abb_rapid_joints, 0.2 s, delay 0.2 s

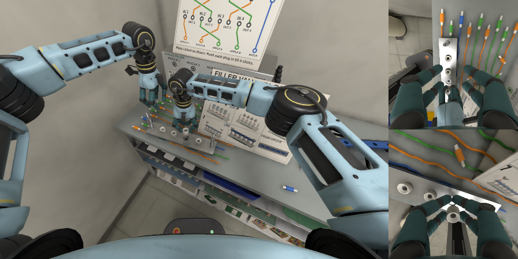R joints 89 3 -95 67 -89 86 -25, 504 37 89, -1 -1 -100, -1 -100 1, 0, tips 19 -10 128, 19 6 127, -19 19 131, -19 -19 131. L joints 104 30 -99 76 -78 91 25, 552 153 194, 0 0 -100, 94 -35 0, 37, tips 19 26 131, 19 -27 131, -19 -26 131, -19 26 131. Torso joints 709. Base. Head 0 52. Camera 130 1 551, 61 0 -79, 0 -100 0
T_ROB_R: MoveAbsJ [88.6,2.8,-94.8,67.0,-89.5,85.5,-25.2], vmax, fine, tool0;
T_ROB_R: g_MoveTo 0.0;
T_ROB_R: Set_thumb [18.6,-10.2,128.2];
T_ROB_R: Set_index [18.6,5.8,127.0];
T_ROB_R: Set_middle [-18.6,18.8,130.7];
T_ROB_R: Set_ring [-18.6,-19.5,130.5];
T_ROB_L: MoveAbsJ [104.4,29.9,-99.3,76.2,-77.9,91.1,24.7], vmax, fine, tool0;
T_ROB_L: g_MoveTo 36.7;
T_ROB_L: Set_thumb [18.6,26.2,131.3];
T_ROB_L: Set_index [18.6,-26.7,131.3];
T_ROB_L: Set_middle [-18.6,-25.8,130.9];
T_ROB_L: Set_ring [-18.6,25.6,131.0];
Set_torso [708.7];
Set_base [0.0,0.0,0.0];
Set_head [0.0,52.0];

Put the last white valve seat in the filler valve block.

T_ROB_R: MoveAbsJ [84.9,2.2,-97.1,65.6,-91.9,81.6,-25.6], vmax, fine, tool0;
T_ROB_R: Set_thumb [18.6,-10.7,128.4];
T_ROB_R: Set_middle [-18.6,6.3,126.2];
T_ROB_R: Set_ring [-18.6,-7.8,126.4];
T_ROB_L: g_MoveTo 36.6;
T_ROB_L: Set_thumb [18.6,26.1,131.3];
T_ROB_L: Set_index [18.6,-26.4,131.2];
T_ROB_L: Set_middle [-18.6,-25.8,130.8];
T_ROB_L: Set_ring [-18.6,25.1,131.0];
Set_base [-0.1,-0.1,0.0];
